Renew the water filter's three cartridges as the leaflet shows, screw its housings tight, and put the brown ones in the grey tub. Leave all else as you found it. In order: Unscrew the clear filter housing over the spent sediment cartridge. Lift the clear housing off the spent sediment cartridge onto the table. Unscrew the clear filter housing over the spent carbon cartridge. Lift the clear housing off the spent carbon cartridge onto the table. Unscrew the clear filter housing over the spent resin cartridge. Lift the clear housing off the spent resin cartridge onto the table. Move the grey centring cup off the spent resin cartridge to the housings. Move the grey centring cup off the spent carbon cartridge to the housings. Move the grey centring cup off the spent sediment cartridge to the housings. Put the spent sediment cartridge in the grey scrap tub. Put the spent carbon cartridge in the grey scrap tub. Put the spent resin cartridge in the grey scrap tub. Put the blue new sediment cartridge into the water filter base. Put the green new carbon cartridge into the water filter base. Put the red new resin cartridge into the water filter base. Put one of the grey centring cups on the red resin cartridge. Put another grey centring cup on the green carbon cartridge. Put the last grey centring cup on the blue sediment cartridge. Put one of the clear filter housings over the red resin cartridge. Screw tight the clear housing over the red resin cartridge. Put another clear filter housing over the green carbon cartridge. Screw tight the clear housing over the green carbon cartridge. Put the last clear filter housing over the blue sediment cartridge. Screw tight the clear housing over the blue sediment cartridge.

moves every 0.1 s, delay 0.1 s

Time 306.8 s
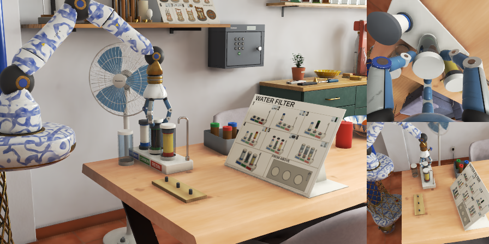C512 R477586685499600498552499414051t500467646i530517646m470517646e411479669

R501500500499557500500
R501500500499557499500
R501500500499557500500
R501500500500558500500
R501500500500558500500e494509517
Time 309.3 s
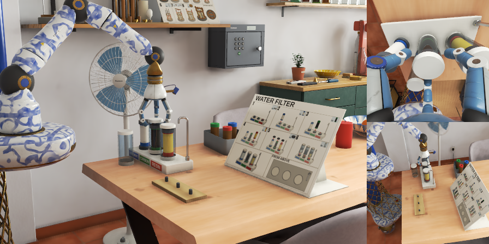C512 R477586685500600500521500402069t500458646i537522646m463521646e410479670

R499499500500443501500
R500499500500444500500
R500499499500443500500
R500499499500443501500
R500499499500443501500
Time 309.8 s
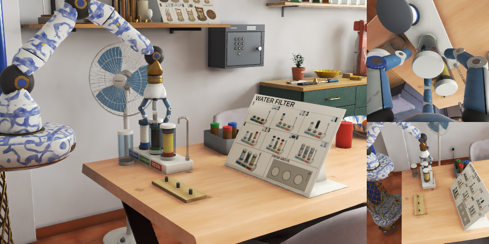C512 R477585685500600499597500474069t500458646i537522646m463521646e413477662

R500499499500443501500
R500499499500443500500
R500499499500443500500e504499489
R500499500500443501500
R501499500500444501500
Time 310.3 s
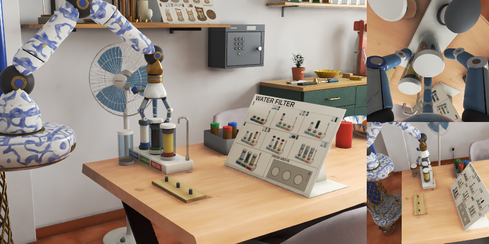C512 R477585685500600500567500574069t500458646i537522646m463521646e416477655

R501500499500444500500
R500500499500443500500
R500499500500442501500
R501499500500443501500
R501499500500443500500
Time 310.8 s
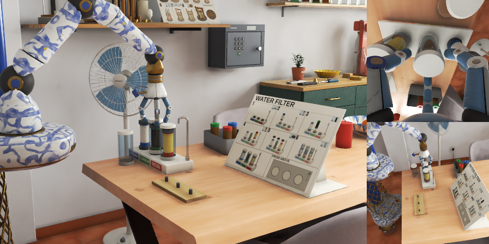C512 R477585685500600500465500594069t500458646i537522646m463521646e420478647

R500499501500443500500
R500499501500443500500
R500499501500443500500
R500499500500443500500
R500499500500443500500
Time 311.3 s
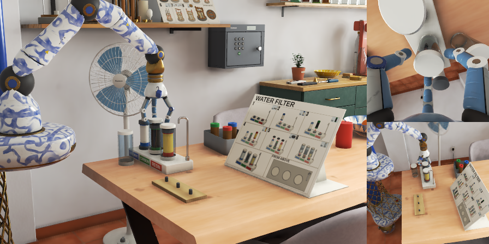C512 R478584685500600500401500510069t500458646i537522646m463521646e424480639

R500500500500444500500
R500500501500448500500
R499500501500467500500
hold
hold
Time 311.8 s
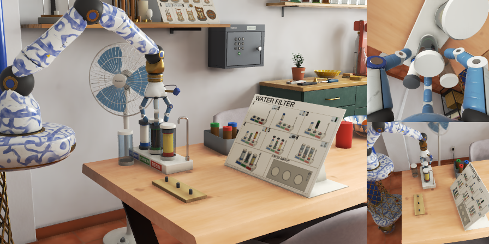C512 R477584686500600500419500442069t500458646i537522646m463521646e427482634

hold
Rt500502500i498498500m502499500
Rt500507500i493496500m507496500
Rt500502500i497498500m504498500
R500499499500501500500t500513497i483490495m518490495
Rt500503500i498498500m502499500
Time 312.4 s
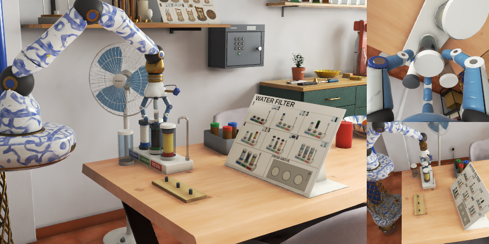C512 R477584685500600500418500443057t500463646i531518646m468518646e427482634

R501499500500505500500t500503501i501501501m499501501
R501500500500525500500t500506499i489495497m511494497e496496510
R500500500500546500500t500520493i473485488m528484488
R500500500500555500500t500530486i460477476m541475475
R501500500500558500500i461479477m538476477
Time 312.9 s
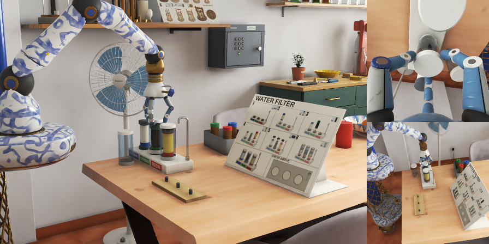C512 R477584685500600500400500498052t500468645i530516646m470519646e425480639

R501499500500558499500t500527488i463481479m536476479
R501499500500557499500t500525490i464482481m534477481
R501499500500557500500t500524490i465483482m533477482
R501499500500558500500t500523490i466484482m532478482
R501499500500558499500t500523491i466484483m531478483
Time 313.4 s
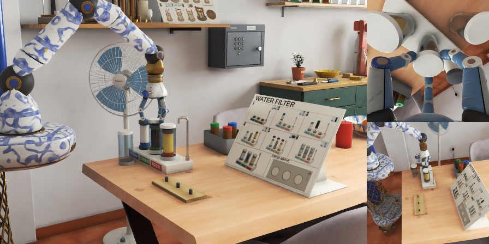C512 R477584685500600500453500588052t500468645i531515646m470519646e421478646

R501499500500558499500i466485483
R501499500500558499500
R501499500500557499500t500523491
R501499500500557499500
R502499500500557500500t500523491i467486484m530479484
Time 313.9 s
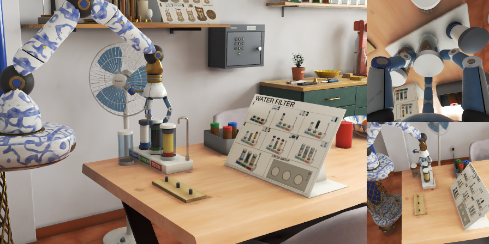C512 R477585685500600500557500582052t500467645i530515646m470519646e417476654

R502499500500558500500
R501499499500558499500
R501499499500558499500e491501517
R501499499500558499500
R501499499499557499500
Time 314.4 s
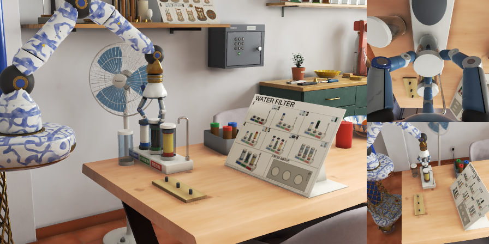C512 R477585686500600500599500485052t500467645i530515646m470518646e413477662

R501499499500557500500t500522491i468487485m530480484
R501499499500558500500
R500499499499558499500
R500499499499558499500
R500499500500557500500
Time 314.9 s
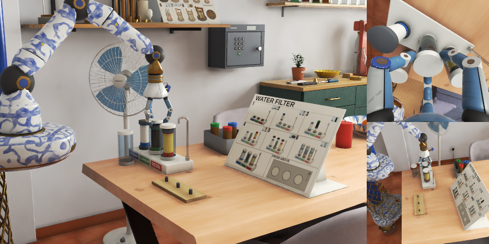C512 R477585686500600500531500405052t500467645i529516646m469517646e410479669

R500499500500557500500
R500499500499558500500
R499499500499557500500
R500499500500557500500
R500499500500557500500
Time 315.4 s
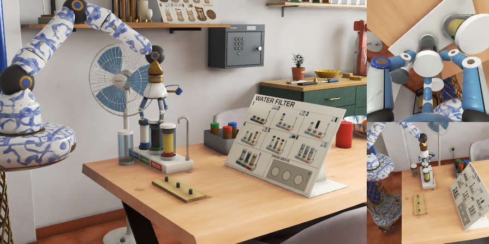C512 R478585685500600501429500429052t500467645i529517646m469518646e407482677

R500499501499553500500t500523491i469485484m532480483
R500499501499533500500
R500499501500512500500
hold
hold
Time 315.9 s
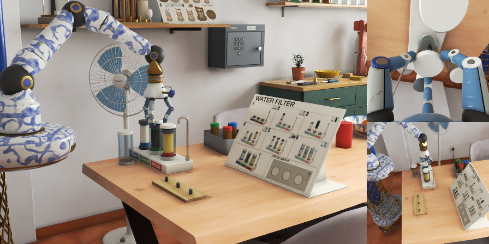C512 R477585685500600500403500474052t500468645i529517646m469518646e405484681

Rt500517494i476488490m525484489
R500499502500498500500t500506499i491496498m509494498
Rt500499500i501500500m499500500
Rt500499500i501500500m499500500
R500500501500497500500t500498500i501500500m499500500
R500500501500491500500t500498500i500500499m498500500
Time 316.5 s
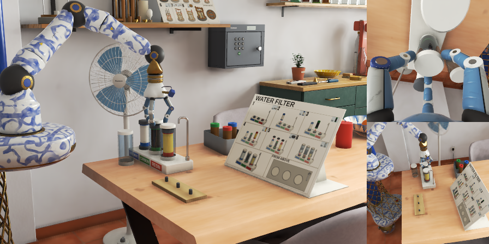C512 R478585685501600500404501472057t500466646i532519647m467519647e405484681

R500500500500472501500t500494500i504502500m495502500e503498496
R500500500500452501500t500494501i505502500m496502500
R499500500500444500500t500495501i505502500
R499499500500443500500t500497501i502501500
R499500499500442500500
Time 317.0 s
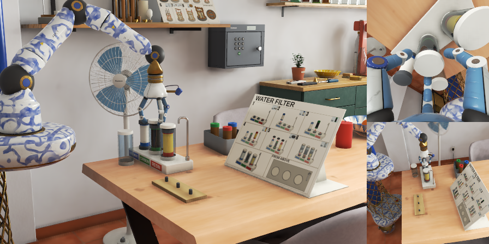C512 R477585686500600500457500410068t500459647i537521646m463521647e408481676

R500500500500442500500
R499499499500442500500t500499500
R499499500500443501500
R499500499500443501500
R500500499500443500500
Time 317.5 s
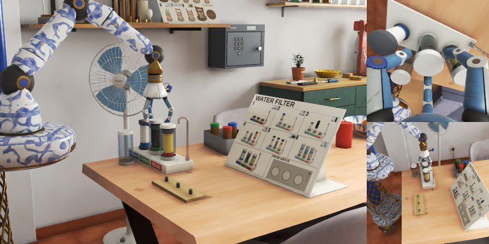C512 R477585685500600499562500421069t500458647i537521646m463521647e411478667

R500499499500442500500
R500499499500442501500
R500500499500443501500
R500500499500443501500
R500500500500443501500
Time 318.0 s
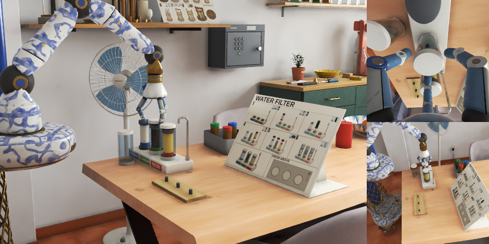C512 R477585685500600499598500520069t500458647i537521646m463521647e414477659

R501500500500443500500
R501500499500442500500
R500500499500442501500e506501489
R501500500500443501500
R501500501500443500500
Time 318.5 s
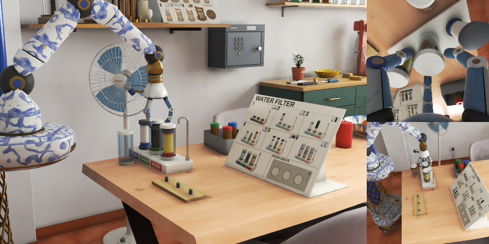C512 R477585685500600500526500597069t500458647i537521646m463521647e418477652

R500499500500443500500
R500499500500443500500
R501500500500442500500
R501500500500442500500
R500500500500442501500
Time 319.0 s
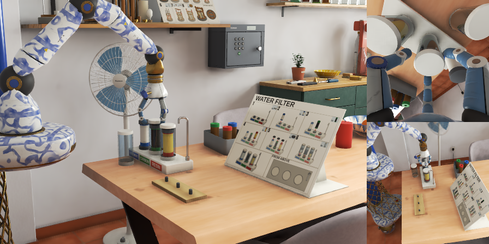C512 R478585685501600500425500566069t500458647i537521646m463521647e422478644

R500500501500442501500
R500500501500443500500
R499500500500447500500
R499500500500467500500
R500500500500489500500
